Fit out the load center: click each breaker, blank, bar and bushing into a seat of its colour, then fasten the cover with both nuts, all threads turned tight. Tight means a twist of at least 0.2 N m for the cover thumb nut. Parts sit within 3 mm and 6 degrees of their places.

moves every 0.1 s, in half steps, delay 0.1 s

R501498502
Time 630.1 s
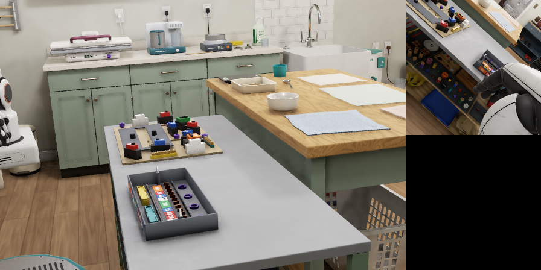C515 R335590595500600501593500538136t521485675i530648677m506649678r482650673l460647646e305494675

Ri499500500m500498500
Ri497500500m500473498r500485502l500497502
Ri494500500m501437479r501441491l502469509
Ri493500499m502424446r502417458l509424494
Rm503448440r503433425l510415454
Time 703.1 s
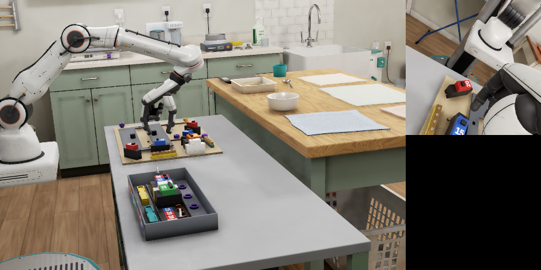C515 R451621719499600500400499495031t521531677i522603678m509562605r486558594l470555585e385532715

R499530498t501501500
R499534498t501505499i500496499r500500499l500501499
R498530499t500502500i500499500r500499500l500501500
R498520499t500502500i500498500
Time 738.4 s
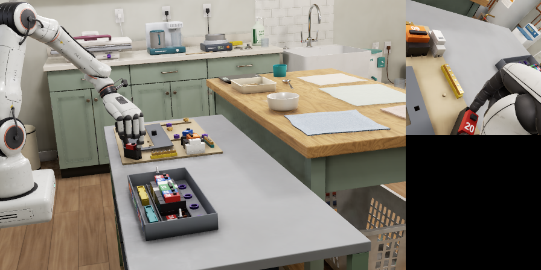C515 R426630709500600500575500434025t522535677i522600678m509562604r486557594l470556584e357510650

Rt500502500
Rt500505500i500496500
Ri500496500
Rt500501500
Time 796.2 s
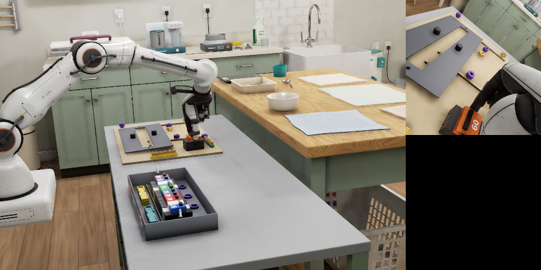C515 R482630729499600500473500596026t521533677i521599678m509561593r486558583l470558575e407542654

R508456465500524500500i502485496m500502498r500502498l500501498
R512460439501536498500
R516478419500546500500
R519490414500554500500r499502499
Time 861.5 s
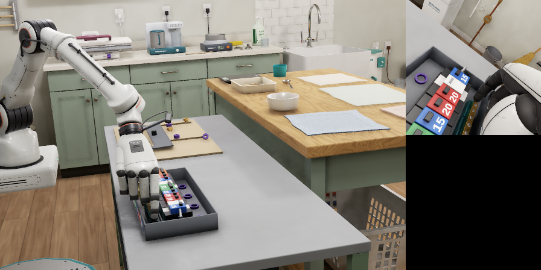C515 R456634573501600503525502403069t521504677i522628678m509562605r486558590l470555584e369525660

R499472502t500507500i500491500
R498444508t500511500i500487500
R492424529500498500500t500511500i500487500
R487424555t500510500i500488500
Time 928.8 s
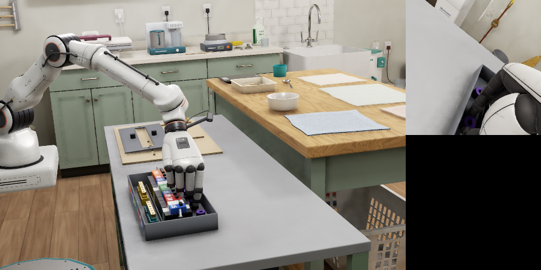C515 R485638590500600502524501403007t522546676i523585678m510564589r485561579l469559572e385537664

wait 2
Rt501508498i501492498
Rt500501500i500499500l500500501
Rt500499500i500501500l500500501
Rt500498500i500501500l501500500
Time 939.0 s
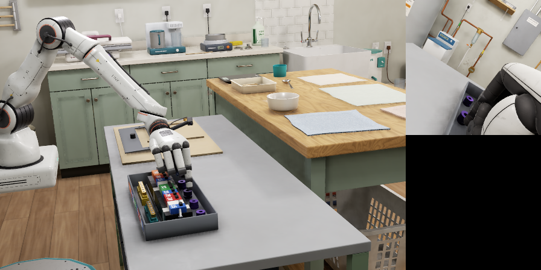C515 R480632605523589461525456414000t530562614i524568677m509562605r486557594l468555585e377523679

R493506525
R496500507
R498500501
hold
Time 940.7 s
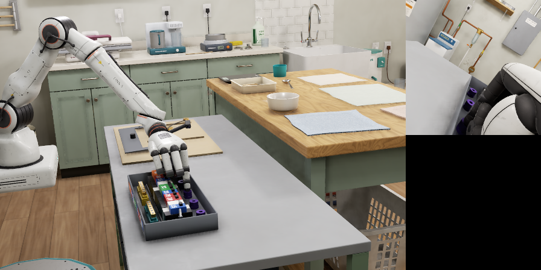C515 R478636611523589460524455414000t530562614i524570678m509562605r486557594l468555585e379524682

R499482502i500496499
R493474525i500497499
R486476552i500501500
R482486568
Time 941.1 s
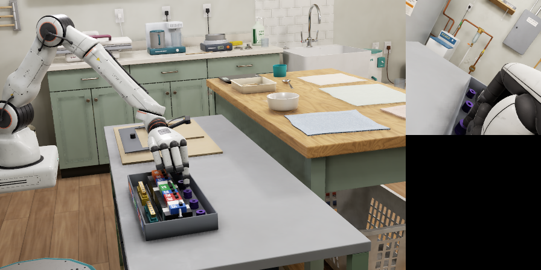C515 R477633615522589461525456413000t530562614i525566676m509562605r486557594l468555585e376522683

R481498571
R484506560i499502501
R487510546
R492506523i499503501
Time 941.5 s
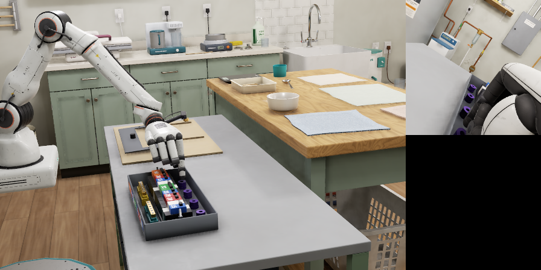C515 R474633628523589461525456414000t530562614i525566676m509562605r486557594l468555585e373519689

R496500507
hold
hold
hold
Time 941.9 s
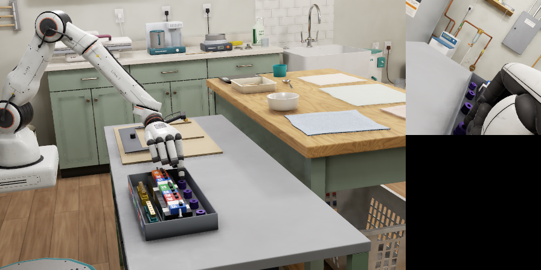C515 R473634630522589461525456414000t530562614i524568677m509562605r486557594l468555585e373519690

hold
hold
R498500499
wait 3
R498504499
R498510499
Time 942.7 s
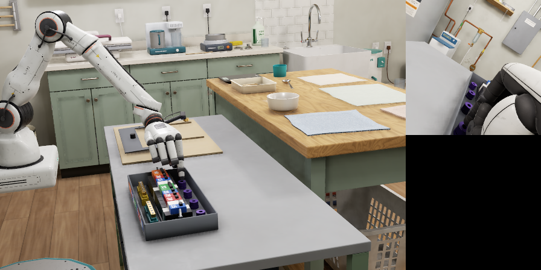C515 R473634630522589461525456413000t530562614i524568677m509562605r486557594l468555585e373519690

R498516499
R498520499
R498526499
R498534501
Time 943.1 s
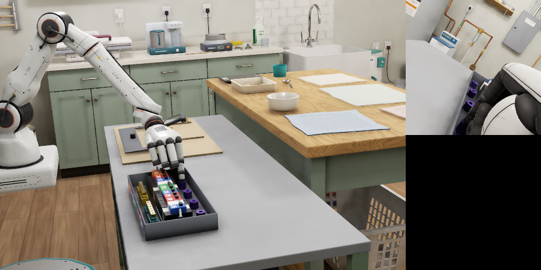C515 R473636630522589461524456414000t530562614i524569677m509562605r486557594l468555585e375520690

R498534501i500498499
R499532498
R499520496i501495498
R499506496i501496499
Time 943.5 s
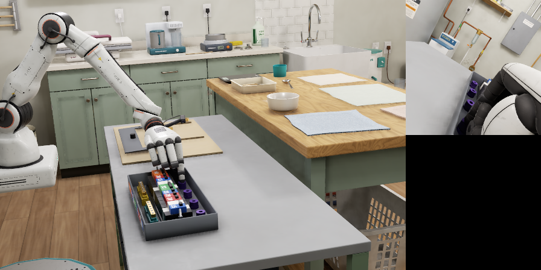C515 R473636631523588460524455414000t530562614i524572678m509562605r486557594l468555585e376521690

R499494498i501495499
R499480498504500501500i501495498
R501462498508500502500i500496498
R501452498512500508500i500501500
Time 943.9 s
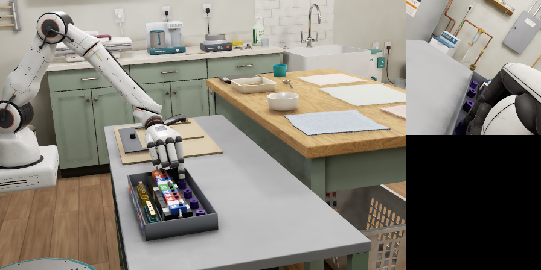C515 R473636630522589461525456414000t530562614i525568677m509562605r486557594l468555585e374520690

R500452494522500512500i500499500
R500456492529502516500i500499500
R502456492534502520500i500499500
R504456493536502520500i499503501
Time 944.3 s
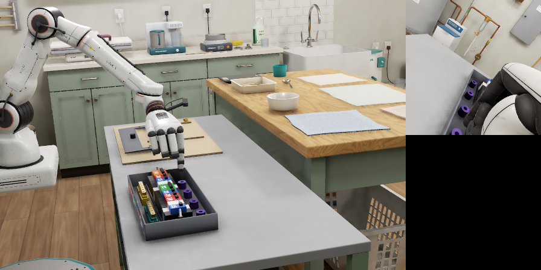C515 R473626630514596475527472408000t530562614i525565676m509562605r486557594l468555585e367516688

R502456492533500517500
R501462496527500514500
R501478498514500508500i500502501
R498492499505500504500
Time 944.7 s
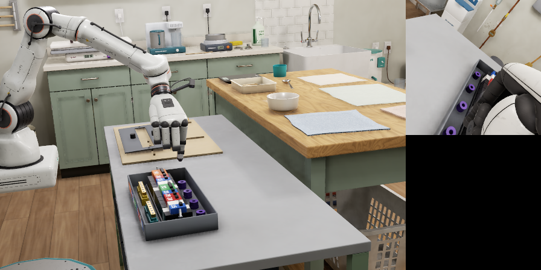C515 R474618630502600496528495404000t530562614i525566676m509562605r486557594l468555585e366516685

hold
hold
R504502478497500497500
R509504453493500496500
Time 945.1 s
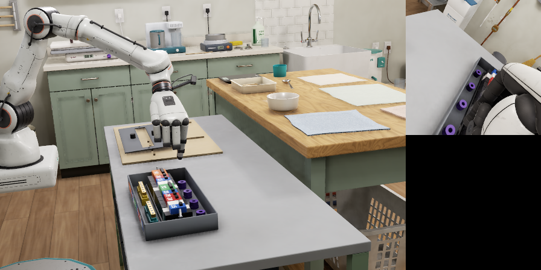C515 R474617630499600500528500404000t530562614i525568677m509562605r486557594l468555585e367516684

R514506427489500493500
R518506410484498489500
R520510396476498487500
R525508386473500484500
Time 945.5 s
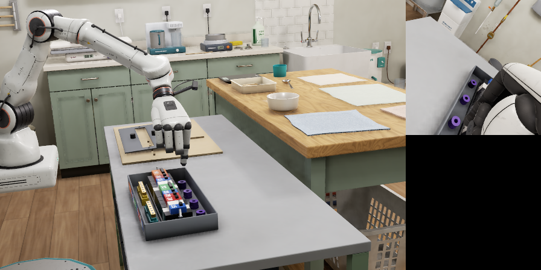C515 R477618615504600493528492404000t530562614i525568677m509562605r486557594l468555585e370518680

R525510386472500482500
R523512384471498484500
R523512392473498484500
R520518402475500485500
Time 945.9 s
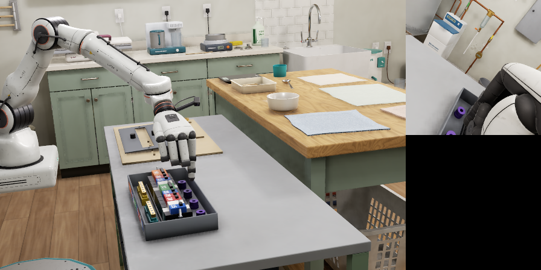C515 R484621589514596475527472408000t530562614i525568677m509562605r486557594l468555585e376525672

R514536431480500488500
R509552461486500490500
R504552486489500493500
R499542498
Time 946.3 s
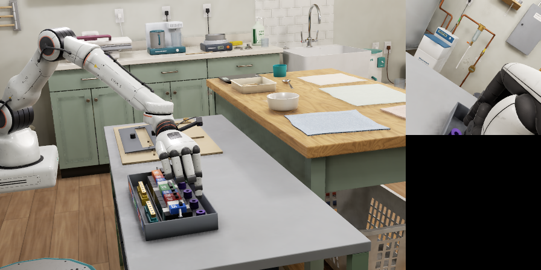C515 R488628572521591464525459412000t530562614i525568677m509562605r486557594l468555585e382533665

R498522501
hold
hold
hold
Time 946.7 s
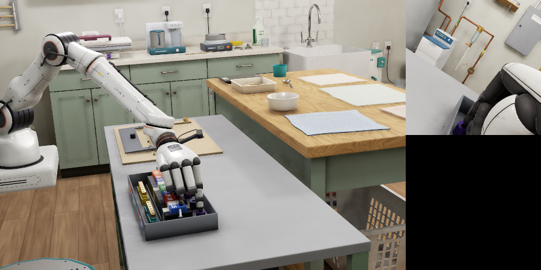C515 R488634572522589461525456414000t530562614i525568677m509562605r486557594l468555585e384536664

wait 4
R497496503
hold
hold
hold
R500502500
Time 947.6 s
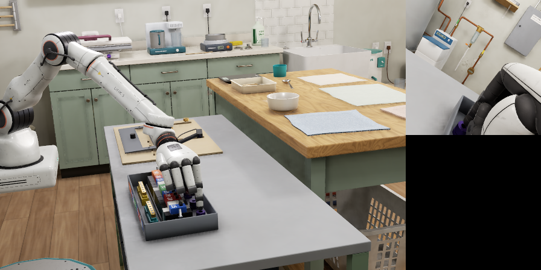C515 R488634572522589461525456414000t530562614i525568677m509562605r486557594l468555585e384535664

R500508500
R499516502
R499520502
R499528504
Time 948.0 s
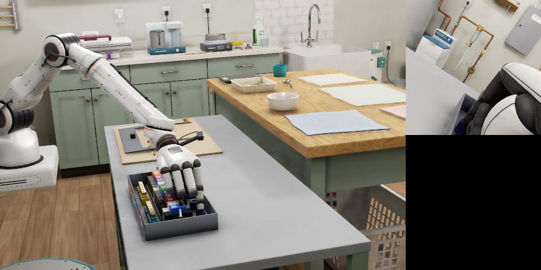C515 R488636572522589461524456414000t530562614i525569677m509562605r486557594l468555585e385536663

R499538504502500501500i500498499
R499542504
R498538501
R498524501i500499500
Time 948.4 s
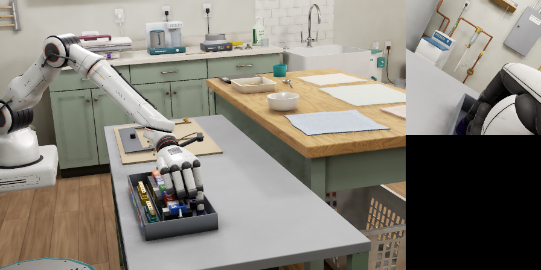C515 R488636572524588460523455414000t530562614i524572678m509562605r486557594l468555585e386537663

R498508499i500499500
R498494499i500497499
R499478498i501493498
R499464498507500504500i501494498
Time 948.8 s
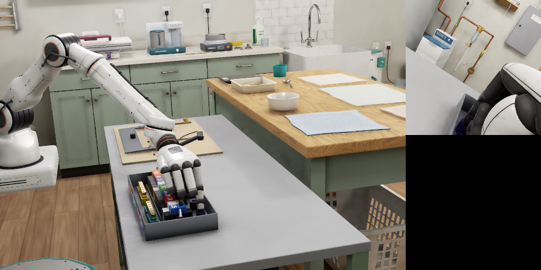C515 R488636572522589461524456413000t530562614i524569677m509562605r486557594l468555585e385536664

R499452498513500506500i500499500
R499456498518502509500
R499462496522502512500
R501464496525500515500
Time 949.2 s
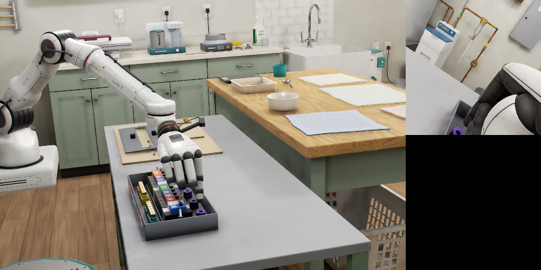C515 R488628572517594470525467409000t530562614i525566676m509562605r486557594l468555585e383534664

R501464496529500516500i500502501
R501464496529500516500
R501464496529500516500
R501464498525500513500
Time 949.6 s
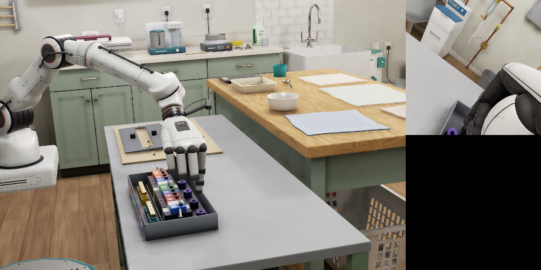C515 R489621571506599490527489405000t530562614i525568677m509562605r486557594l468555585e384537660

R500474500516500509500
R498488501507500504500
hold
hold
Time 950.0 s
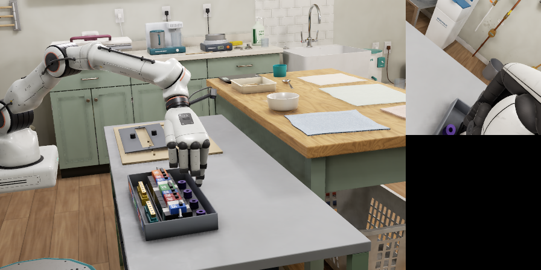C515 R489617572500600500528500404000t530562614i525568677m509562605r486557594l468555585e387543656

hold
hold
R496512501486500492500
R495526505473500486500
R495530511469498483500
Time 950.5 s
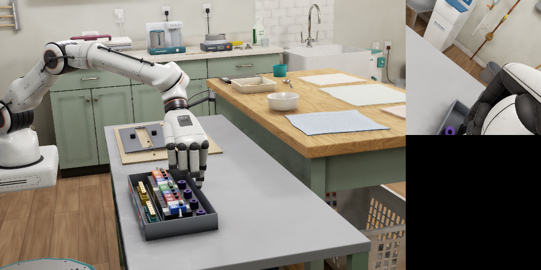C515 R488619571503600494527493404000t530562614i525568677m509562605r486557594l468555585e386541657

R495526509471498484500
R495526509471498484500
R495526509473498484500
R495528509473498484500
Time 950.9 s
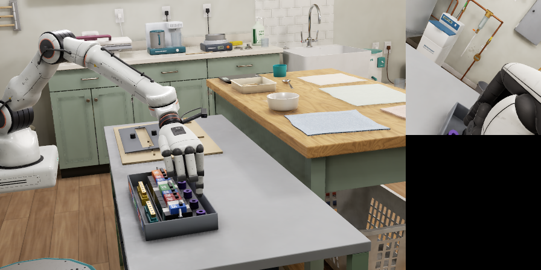C515 R488625571515595473527470409000t530562614i525568677m509562605r486557594l468555585e382534663

R498532508478498488500
R498540506488498492500
R498536501
R498518499
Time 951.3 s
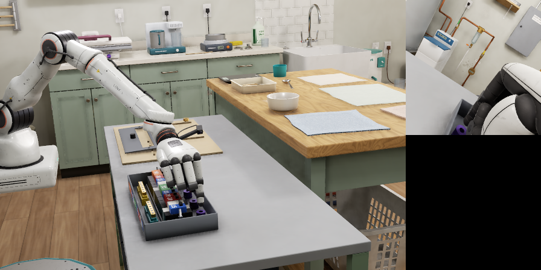C515 R488633572523590462525457414000t530562614i525568677m509562605r486557594l468555585e383534664

R498502501
hold
hold
R498504499
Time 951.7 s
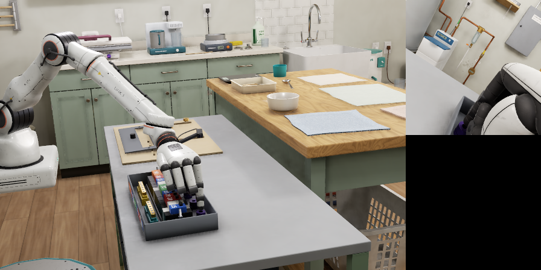C515 R489634572523589461525456414000t530562614i525568677m509562605r486557594l468555585e384535664

R496510499
R496516501
R498520501
R499534504i500499500
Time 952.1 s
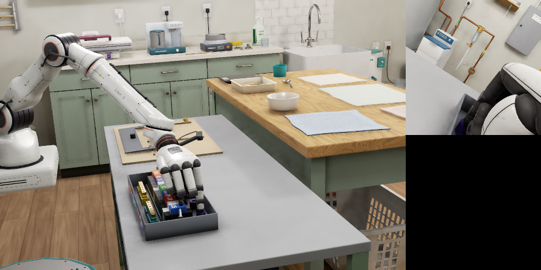C515 R488636572523589461525456414000t530562614i525569677m509562605r486557594l468555585e385536663

R499546504
R499548502
R498544501i500497499
R498528501
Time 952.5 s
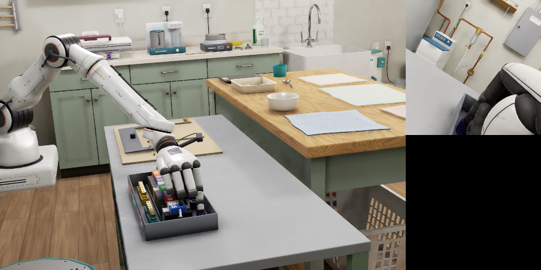C515 R489636572524588460524454414000t530562614i524569677m509562605r486557593l468555585e386537663

R498508501
R498494501i500496499
R498480501
R498466499507502504500i500497499
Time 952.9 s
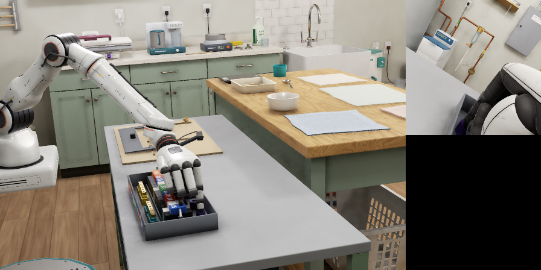C515 R488636572523589461525456414000t530562614i524567677m509562605r486557594l468555585e385536663

R499452498512502508500i500501500
R499454496518502509500
R499464496522500512500i500502501
R501464496525500513500i500502501
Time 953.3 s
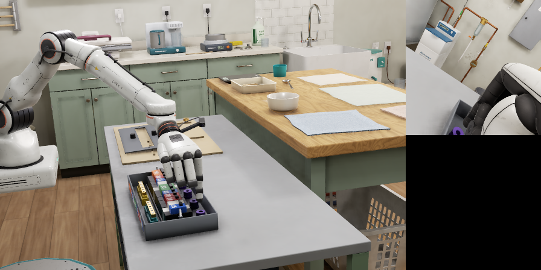C515 R488628572517594470526467409000t530562614i525565676m509562605r486557594l468555585e383534664

R501464496527502516500
R501464496529502516500i499502501
R501466496529500516500
R501464498527500514500
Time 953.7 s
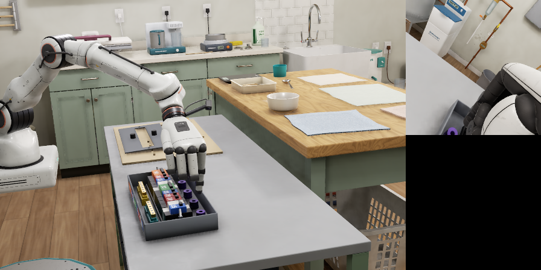C515 R488621571506599490527489404000t530562614i525567677m509562605r486557594l468555585e384537660

R499474502516498509500
R498488501507498504500
R498496501
hold
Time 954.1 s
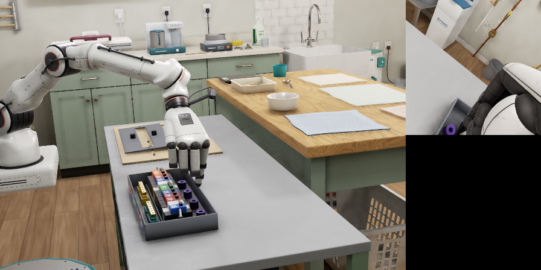C515 R489617572500600500528500404000t530562614i525566676m509562605r486557594l468555585e387543656

R498498501498500499500
R496510501487500494500
R495524503476500487500
R495528509471498484500
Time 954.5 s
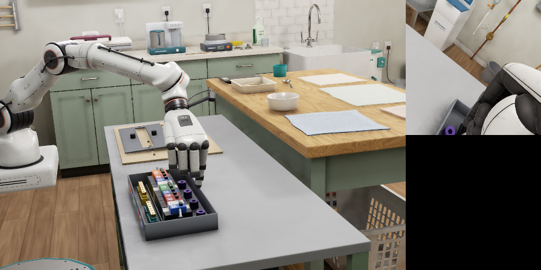C515 R489619571502600494528494404000t530562614i525566676m509562605r486557594l468555585e386542657

R495524509470498481500
R495524509471498484500
R495528509473498484500
R496528507473500484500
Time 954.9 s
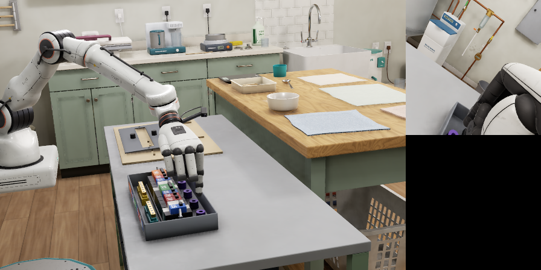C515 R488625571515595474527471408000t530562614i525566676m509562605r486557594l468555585e382534663

R497530510475500485500
R500538508486498492500
R499540504
R496524499498500499500
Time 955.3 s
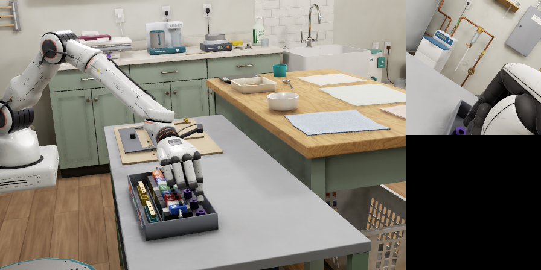C515 R489632572522590462525457413000t530562614i525566676m509562605r486557594l468555585e383534664

hold
R498496501
hold
hold
R498504499
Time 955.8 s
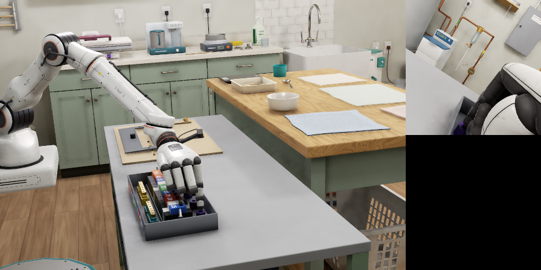C515 R489634572522589461525456414000t530562614i525566676m509562605r486557594l468555585e384536664

R499510498
R498516499
R497522503
R496538505
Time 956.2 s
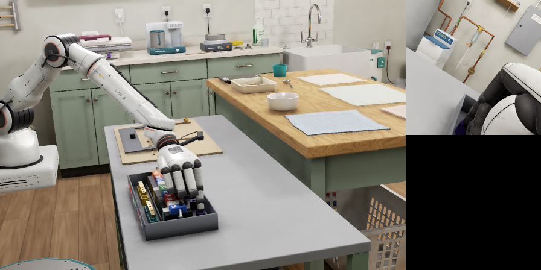C515 R489636571523589461525456414000t530562614i525567676m509562605r486557594l468555585e385537663

R496552505
R497552503i500501500
R498548501
R496528501i500501500
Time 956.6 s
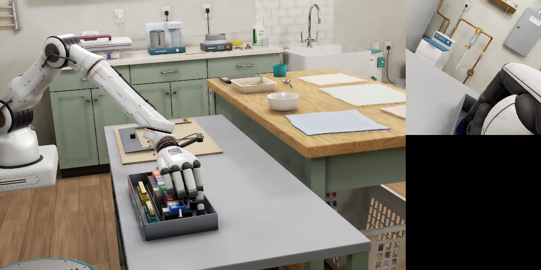C515 R489637572524588459524454414000t530562614i524569677m509562605r486557593l468555585e386537663

R496506501i500500501
R498490499
R498478499504500501500i500501500
R498462499508500502500i500501500
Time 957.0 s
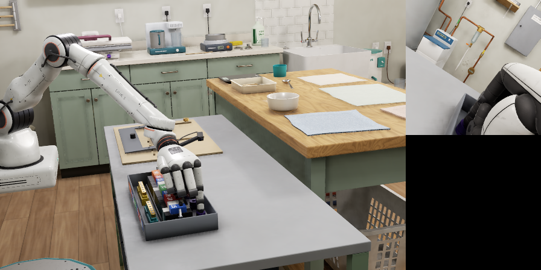C515 R489636572522589461525456414000t530562614i525568677m509562605r486557594l468555585e385537663

R498452499511502505500i500501500
R499454498518502511500
R499464496523500515500i499502501
R502464494525500513500
